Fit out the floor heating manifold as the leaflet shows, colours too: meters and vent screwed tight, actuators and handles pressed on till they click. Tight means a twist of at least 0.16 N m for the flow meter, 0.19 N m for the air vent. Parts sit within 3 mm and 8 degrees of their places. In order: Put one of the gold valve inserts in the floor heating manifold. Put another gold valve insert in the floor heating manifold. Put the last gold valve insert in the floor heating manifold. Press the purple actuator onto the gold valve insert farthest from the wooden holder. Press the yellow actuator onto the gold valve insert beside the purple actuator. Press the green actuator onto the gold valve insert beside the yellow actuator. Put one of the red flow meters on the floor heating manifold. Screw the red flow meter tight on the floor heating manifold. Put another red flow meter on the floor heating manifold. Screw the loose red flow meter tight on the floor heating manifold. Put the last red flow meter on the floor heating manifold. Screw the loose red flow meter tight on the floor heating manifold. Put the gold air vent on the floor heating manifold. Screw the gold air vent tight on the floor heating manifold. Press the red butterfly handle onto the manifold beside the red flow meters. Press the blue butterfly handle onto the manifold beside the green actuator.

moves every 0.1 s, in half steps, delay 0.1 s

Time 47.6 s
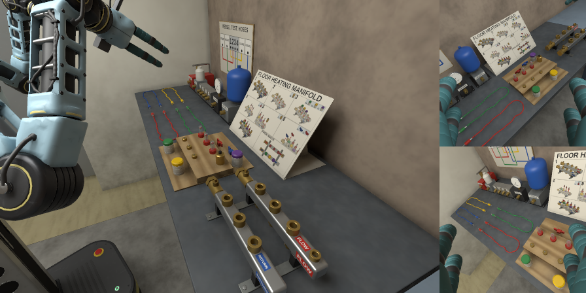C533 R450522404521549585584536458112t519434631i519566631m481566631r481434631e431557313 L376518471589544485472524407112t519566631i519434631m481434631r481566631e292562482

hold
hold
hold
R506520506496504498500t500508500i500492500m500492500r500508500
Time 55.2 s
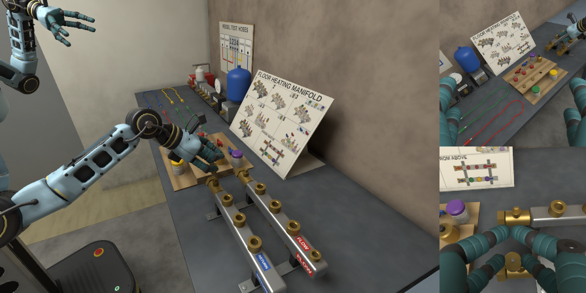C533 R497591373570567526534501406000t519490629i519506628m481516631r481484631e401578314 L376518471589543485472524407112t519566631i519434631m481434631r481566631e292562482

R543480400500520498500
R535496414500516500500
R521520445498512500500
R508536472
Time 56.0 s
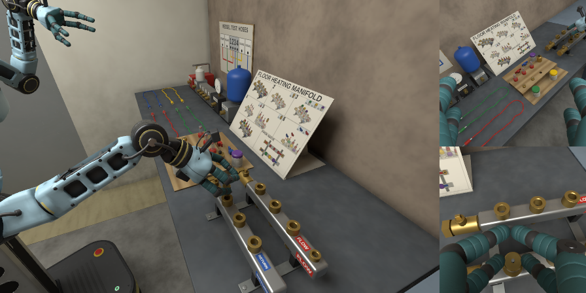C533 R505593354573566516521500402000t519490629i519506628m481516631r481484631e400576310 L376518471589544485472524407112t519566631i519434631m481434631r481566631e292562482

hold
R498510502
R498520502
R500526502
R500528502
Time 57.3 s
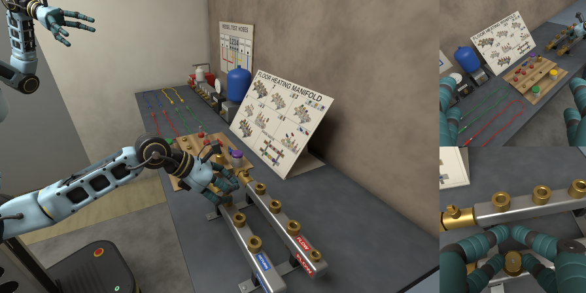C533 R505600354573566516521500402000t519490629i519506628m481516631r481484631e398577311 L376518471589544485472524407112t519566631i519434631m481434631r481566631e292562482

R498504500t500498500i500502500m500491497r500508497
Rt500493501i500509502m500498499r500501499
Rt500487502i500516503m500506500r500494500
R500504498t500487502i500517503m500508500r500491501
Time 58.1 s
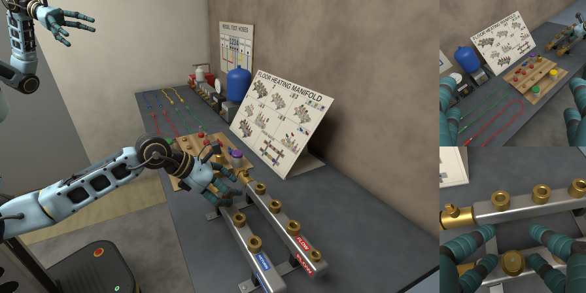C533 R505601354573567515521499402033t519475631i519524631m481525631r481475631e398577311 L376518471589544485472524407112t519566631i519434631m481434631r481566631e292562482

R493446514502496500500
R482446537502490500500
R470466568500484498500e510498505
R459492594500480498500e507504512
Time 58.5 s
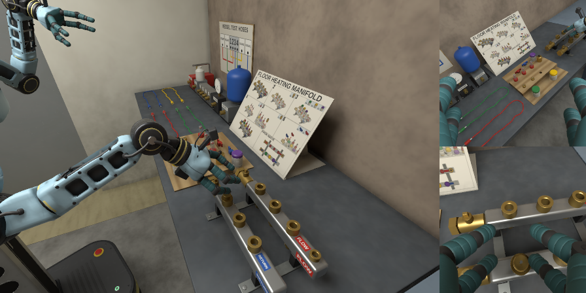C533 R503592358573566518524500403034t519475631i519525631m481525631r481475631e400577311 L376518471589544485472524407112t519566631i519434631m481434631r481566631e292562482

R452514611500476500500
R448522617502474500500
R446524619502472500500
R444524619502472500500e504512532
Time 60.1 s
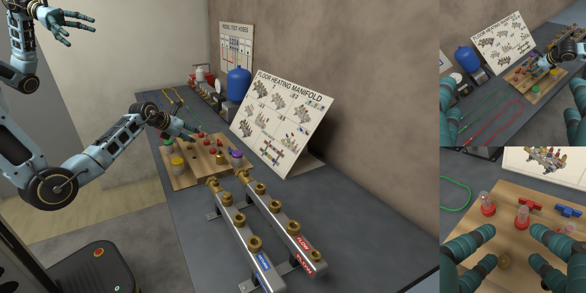C533 R469606438550566556575499434034t519475631i519525631m481525631r481475631e405583340 L376518471589544485473524407112t519566631i519434631m481434631r481566631e292562482

hold
R498502500
hold
hold
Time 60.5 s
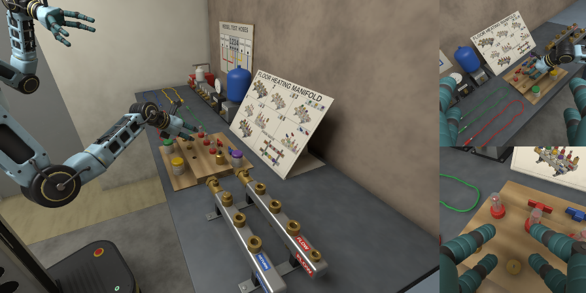C533 R468606440549565558577500436034t519475631i519525631m481525631r481475631e405583342 L376518471589544485472524407112t519566631i519434631m481434631r481566631e292562482

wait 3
R498502496
hold
hold
R500502498
hold
hold
R500522500
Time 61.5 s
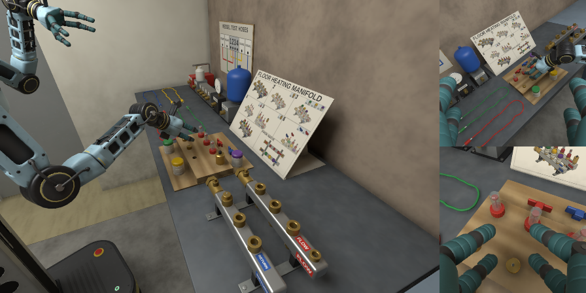C533 R468607440549565558577500436034t519475631i519525631m481525631r481475631e405583342 L376518471589544485472524407112t519566631i519434631m481434631r481566631e292562482

R500544500500500502500
R500558500
R500556500
R500540498
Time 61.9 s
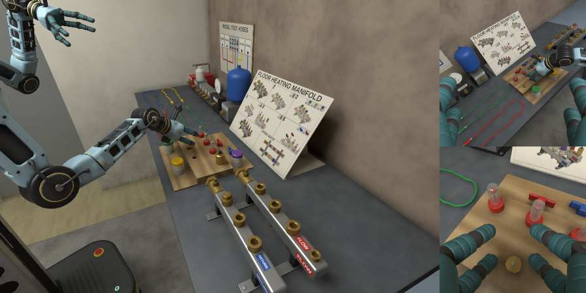C533 R468612440548566558577500436034t519475631i519525631m481525631r481475631e404584342 L376518471589544485472524407112t519566631i519434631m481434631r481566631e292562482

hold
hold
R498504498
hold
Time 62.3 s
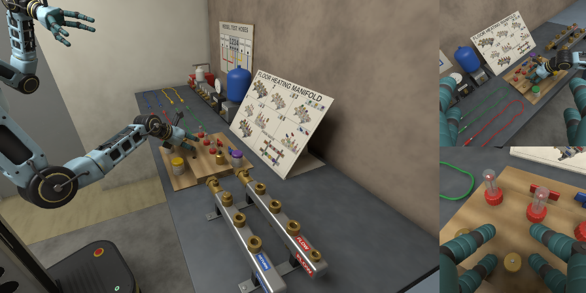C533 R468617440549565558577500436034t519475631i519525631m481525631r481475631e403584342 L376518471589543485472524407112t519566631i519434631m481434631r481566631e292562482

hold
R498502498t500512500i500488500m500488500r500512500
hold
Rt500502499i500496499m500496499r500503499
Rt500505498i500490497m500490497r500508498
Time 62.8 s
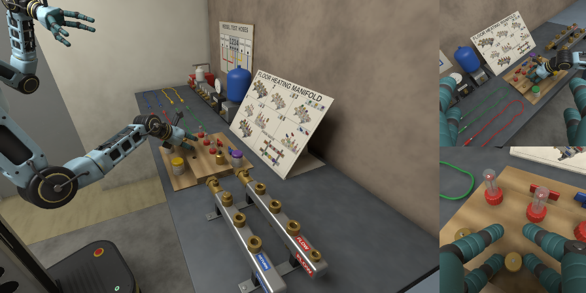C533 R468617440549565558577500436015t519485631i519516632m481518632r481483631e403584342 L376518471589544485472524407112t519566631i519434631m481434631r481566631e292562482

Rt500506498i500490496m500488496r500511496
R500500498t500507498
hold
R500498500
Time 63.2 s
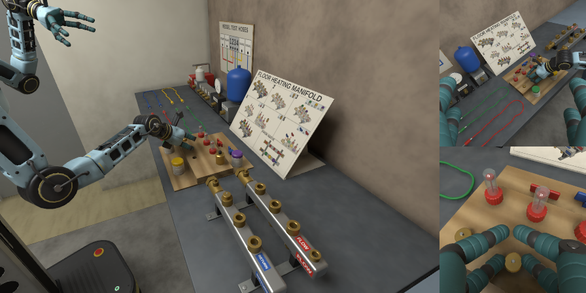C533 R468617440548566558577500436002t519490629i519507628m481516631r481484631e403584342 L376518471589544485472524407112t519566631i519434631m481434631r481566631e292562482

R500486500
R498472500
R500460498e512496497
R500456494500502500500e512496495
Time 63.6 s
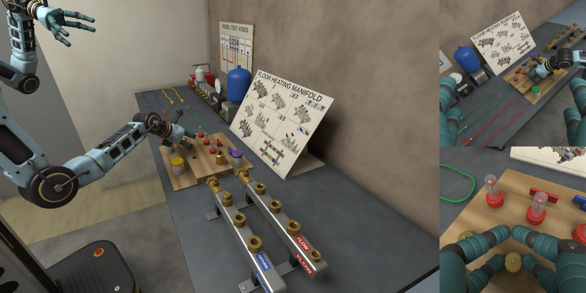C533 R468614440548566558577500436000t519490629i519506628m481516631r481484631e403584342 L376518471589544485472524407112t519566631i519434631m481434631r481566631e292562482

R509460478500504500500
R518464455500510500500
R530468426500516500500
R541470404500520500500
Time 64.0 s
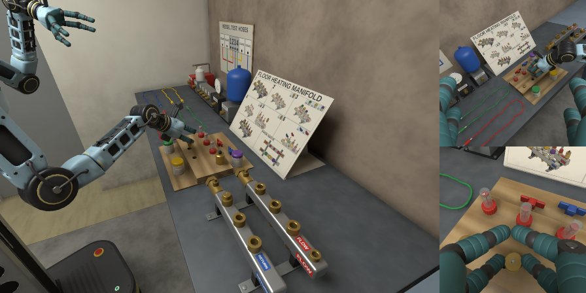C533 R470607436550566556574501433000t519490629i519506628m481516631r481484631e405583340 L376518471589543485472524407112t519566631i519434631m481434631r481566631e292562482

R548472389500522498500
R550474383500524500500e497490436
R550472381500526500500e497488436
R550472381498526500500e495486440
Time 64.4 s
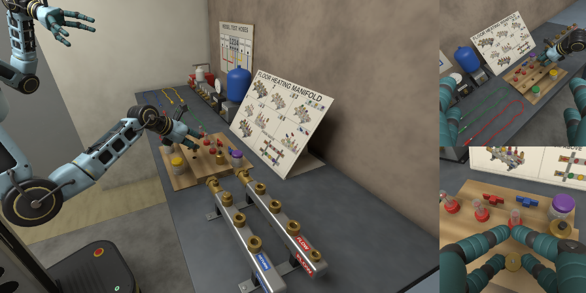C533 R478601417557565549565501424000t519490629i519506628m481516631r481484631e404583330 L376518471589543485472524407112t519566631i519434631m481434631r481566631e292562482

R550472381498526498500e493484446
R550472381498526498500e491484450
R550472381500526500500e491484452
R552472381500526500500e494484456
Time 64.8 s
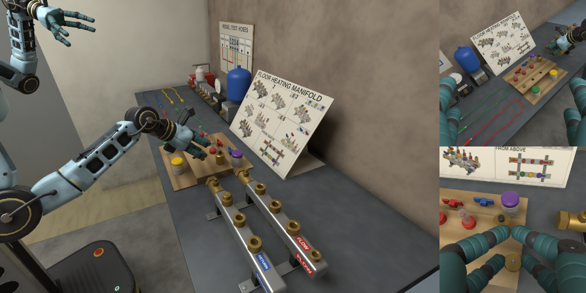C533 R487596396564566540553500415000t519490629i519506628m481516631r481484631e402580320 L376518471589543485472524407112t519566631i519434631m481434631r481566631e292562482

R552472381500526500500e494484462
R552472381498526498500e496484466
R550472381498526500500e496484468
R550472381498526500500e501484472
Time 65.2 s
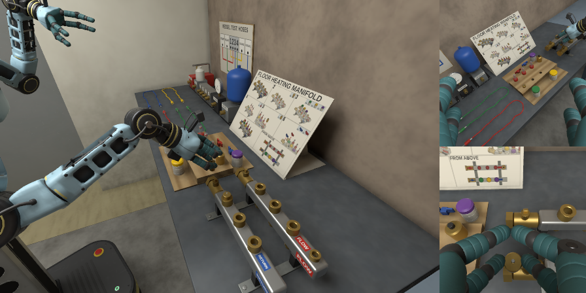C533 R496591376569565530540501408000t519490629i519506628m481516631r481484631e401577313 L376518471589543485472524407112t519566631i519434631m481434631r481566631e292562482

R550472381498526500500e503486476
R550474381500526500500e505486480
R550472381500526500500e507486482
R548476385500526498500e509486483
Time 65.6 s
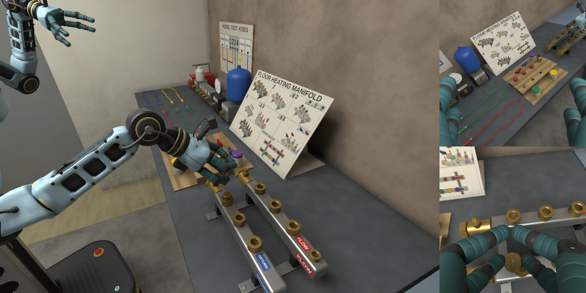C533 R505586355573566520526501403000t519490629i519506628m481516631r481484631e402574308 L376518471589543485472524407112t519566631i519434631m481434631r481566631e292562482

R539500404498522498500
R528528428498516500500
R516550459
R505556482
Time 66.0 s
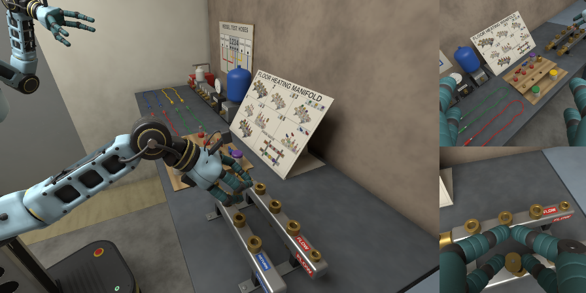C533 R512586339574566511515500401000t519490629i519506628m481516631r481484631e403572306 L376518471589544485472524407112t519566631i519434631m481434631r481566631e292562482

R500542494
hold
hold
R498502500
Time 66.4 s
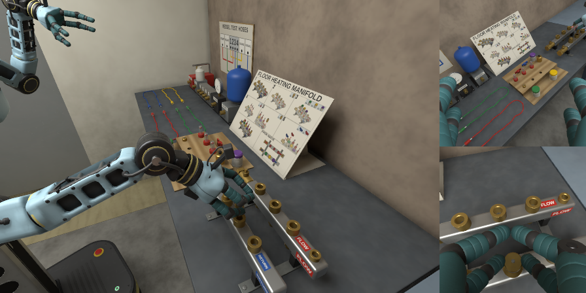C533 R512593338575566510514500401000t519490629i519506628m481516631r481484631e401574307 L376518471589544485472524407112t519566631i519434631m481434631r481566631e292562482

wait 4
R498500500
hold
hold
hold
R498510500500500498500
R498520500
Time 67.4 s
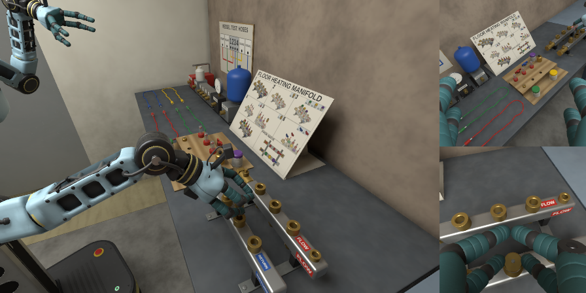C533 R512593338575566510514500401000t519490629i519506628m481516631r481484631e401574307 L376518471589544485472524407112t519566631i519434631m481434631r481566631e292562482

R498528500
R498530500
R498532500
R498530500
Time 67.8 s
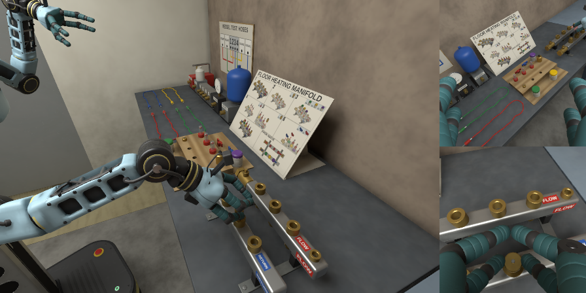C533 R512597338575565510513500401000t519490629i519506628m481516631r481484631e399575308 L376518471589544485472524407112t519566631i519434631m481434631r481566631e292562482

R498522500
hold
hold
hold
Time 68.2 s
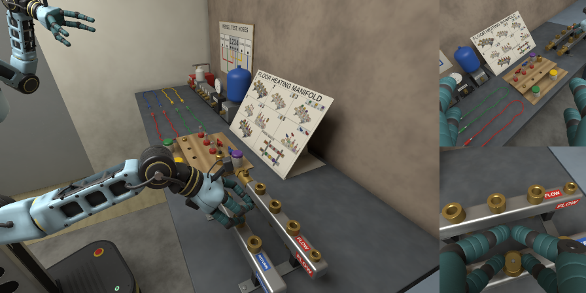C533 R512600338575565510514500401000t519490629i519506628m481516631r481484631e399576309 L376518471589544485472524407112t519566631i519434631m481434631r481566631e292562482

Rt500499501i500501501m500492497r500508498
R500504500t500493502i500508502m500498499r500501499
Rt500487502i500516503m500506500r500494500
Rt500487502i500517503m500508500r500491500
Rt500491501m500508500r500491501
R498498498m500505500r500495500e500496494
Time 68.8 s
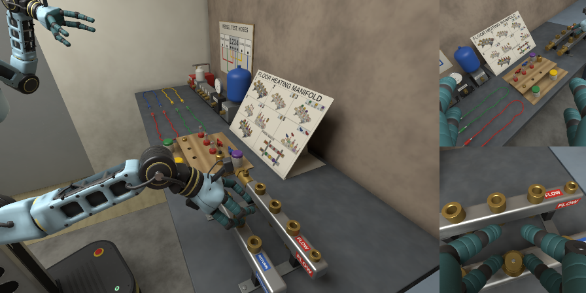C533 R512601338575565510514500401023t519479631i519518630m481521631r481480631e399576309 L376518471589544485472524407112t519566631i519434631m481434631r481566631e292562482

R498474498m500502500r500498500e503492490
R496452502e509490487
R487442525500496498500e510492493
R477452553500490498500e506498500
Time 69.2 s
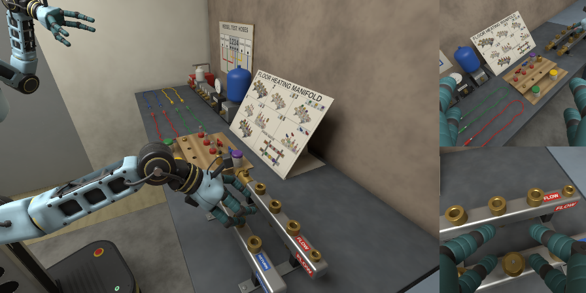C533 R512597338575565510514500401033t519475631i519524631m481525631r481475631e399575308 L376518471589544485472524407112t519566631i519434631m481434631r481566631e292562482

R464474584500484500500e500504508
R455498605500480500500e495512516
R448512615500478500500e493514520
R446518619500478500500e493516524
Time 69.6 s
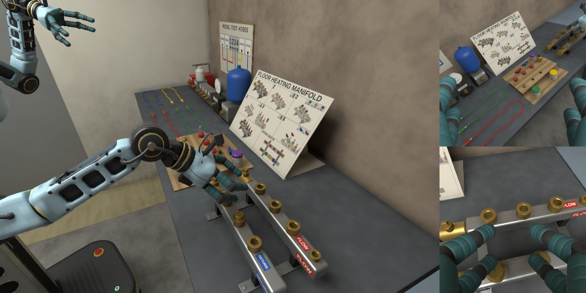C533 R507591351574565516521499402033t519475631i519525631m481525631r481475631e400575309 L376518471589544485472524407112t519566631i519434631m481434631r481566631e292562482

R446518621502478500500e495516528
R446518621502476500500e500516530
R446520621502476500500e502516534
R446520621502476500500e504516538
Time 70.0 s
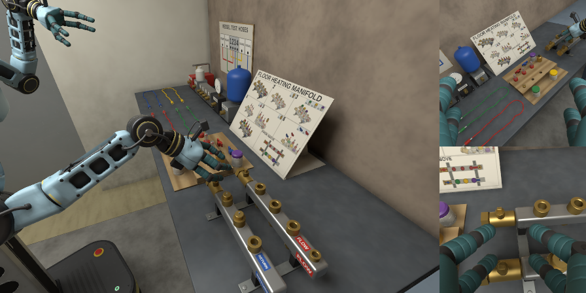C533 R497594372572565525533499406033t519475631i519525631m481525631r481475631e399578314 L376518471589544485472524407112t519566631i519434631m481434631r481566631e292562482

R446518621502476500500e504516542
R446518621502476500500e506516546
R446518621502476500500e507516550
R446518621502476500500e509514552
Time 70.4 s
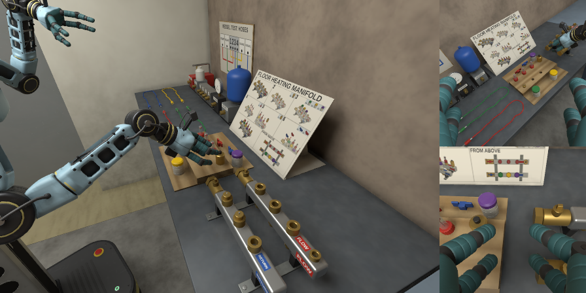C533 R488597393568565535546499411033t519475631i519525631m481525631r481475631e400581321 L376518471589544485473524407112t519566631i519434631m481434631r481566631e292562482

R446518621502476500500e509512556
R446518621502476500500e507510560
R446520621500476500500e507508562
R446520621500476500500e507506566
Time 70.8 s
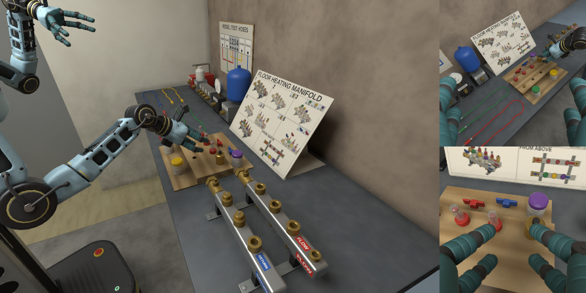C533 R479600415563564544558500418033t519475631i519525631m481525631r481475631e401584331 L376518471589544485473524407112t519566631i519434631m481434631r481566631e292562482

R446518619500476500500e508504568
R446518619502478500500e506502570
R446518617502478500500e506498570
R448518613502478500500
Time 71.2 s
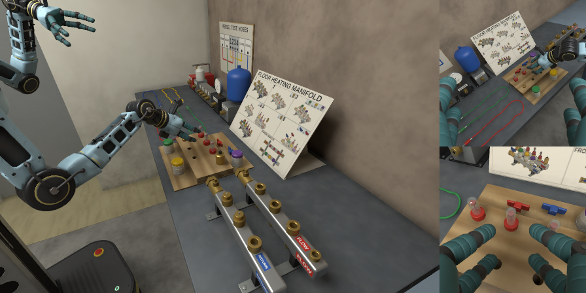C533 R470604436556564552568499427033t519475631i519525631m481525631r481475631e402584343 L376518471589544485473524407112t519566631i519434631m481434631r481566631e292562482

R457514594502480500500
R468512570502484500500
R480508541
hold
